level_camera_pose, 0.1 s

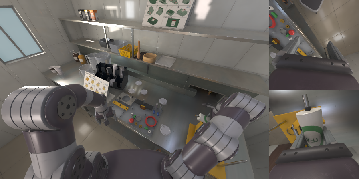R 568 661 331, 0 100 -1, 52 1 86, 57. L -188 585 298, 0 100 1, -96 0 -27, 94. Base. Camera 882, 0 69 72, 100 0 0
R642665333500600499552501586057 L453646325500600501404500473094 B500500500

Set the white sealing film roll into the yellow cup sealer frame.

R642665333500600499552501586052 B483459500
